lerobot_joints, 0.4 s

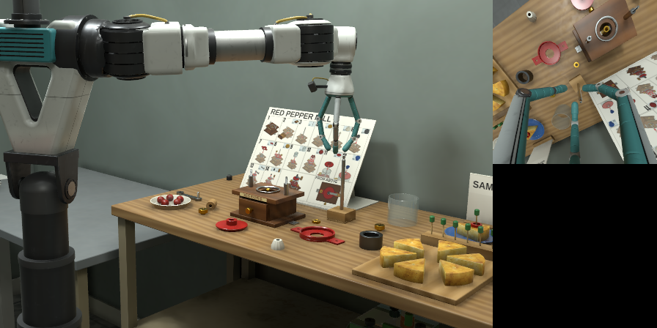R joints 97 67 -98 79 93 -89 9, 570 -570 215, -1 1 -100, 100 5 -1, 37, tips 0 -25 200, 22 12 199, -21 12 200. Torso joints 511. Base. Camera -1250 -803 566, 94 25 -21, 26 -96 1
{"j1.pos": 96.6, "j2.pos": 66.8, "j3.pos": -97.8, "j4.pos": 78.9, "j5.pos": 93.3, "j6.pos": -88.9, "j7.pos": 9.1, "grip.pos": 21, "thumb_x.pos": 0.0, "thumb_y.pos": -25.1, "thumb_z.pos": 199.6, "index_x.pos": 21.5, "index_y.pos": 12.0, "index_z.pos": 199.4, "middle_x.pos": -21.4, "middle_y.pos": 12.3, "middle_z.pos": 199.7, "t1.pos": 511.1, "forward.pos": 0.0, "left.pos": 0.0, "turn_left.pos": 0.0}

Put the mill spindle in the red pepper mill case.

{"j1.pos": 96.3, "j2.pos": 61.6, "j3.pos": -98.2, "j4.pos": 68.7, "j5.pos": 93.4, "j6.pos": -88.2, "j7.pos": 0.3, "grip.pos": 21, "thumb_x.pos": 0.0, "thumb_y.pos": -25.4, "thumb_z.pos": 199.6, "index_x.pos": 21.7, "index_y.pos": 12.0, "index_z.pos": 199.4, "middle_x.pos": -21.6, "middle_y.pos": 12.3, "middle_z.pos": 199.7, "t1.pos": 510.4, "forward.pos": 0.0, "left.pos": -0.1, "turn_left.pos": 0.0}
